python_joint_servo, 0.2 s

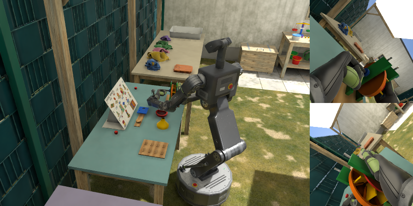R joints 34 0 -83 75 123 93 12, 522 38 137, 94 33 4, 33 -94 -3, 30, tips 56 103 75, 26 143 97, 4 153 102, -17 145 97, -40 123 85. L joints 29 16 -17 48 -57 70 160, 526 85 111, -28 -96 3, -96 28 -6, 0, tips 21 -44 80, 17 -46 124, 6 -44 75, -10 -40 67, -22 -38 60. Torso joints 464. Base. Camera -1195 1392 1282, 71 -48 -52, -55 -84 2
right.servo_j([0.587, 0.009, -1.440, 1.307, 2.148, 1.625, 0.203])
right.gripper.move(0.030)
right.move_thumb(0.056, 0.103, 0.075)
right.move_index(0.026, 0.143, 0.097)
right.move_middle(0.004, 0.153, 0.102)
right.move_ring(-0.017, 0.145, 0.097)
right.move_little(-0.040, 0.123, 0.085)
left.servo_j([0.499, 0.275, -0.296, 0.845, -1.003, 1.218, 2.789])
left.gripper.move(0.000)
left.move_thumb(0.021, -0.044, 0.080)
left.move_index(0.017, -0.046, 0.124)
left.move_middle(0.006, -0.044, 0.075)
left.move_ring(-0.010, -0.040, 0.067)
left.move_little(-0.022, -0.038, 0.060)
torso.move(0.464)
base.move(0.000, 0.000, 0.000)

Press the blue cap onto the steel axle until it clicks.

right.servo_j([0.591, -0.003, -1.437, 1.291, 2.149, 1.620, 0.205])
right.move_thumb(0.056, 0.103, 0.074)
right.move_little(-0.040, 0.122, 0.086)
left.servo_j([0.491, 0.275, -0.296, 0.857, -1.004, 1.212, 2.792])
left.move_index(0.018, -0.048, 0.125)
left.move_middle(0.006, -0.043, 0.075)
left.move_little(-0.023, -0.038, 0.061)
